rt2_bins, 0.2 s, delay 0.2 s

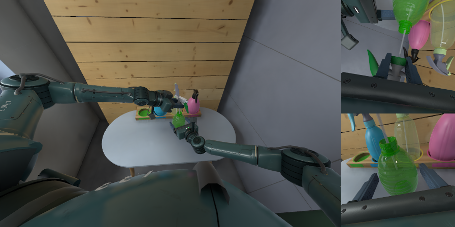R 534 84 63, 76 58 -30, 60 -80 0, 92. L 538 88 198, 54 -67 -50, 77 63 -1, 31. Base. Camera 107 21 581, 67 18 -72, 26 -97 0

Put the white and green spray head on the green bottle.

0 128 128 128 128 128 129 66 128 128 121 128 128 128 253 128 128 128
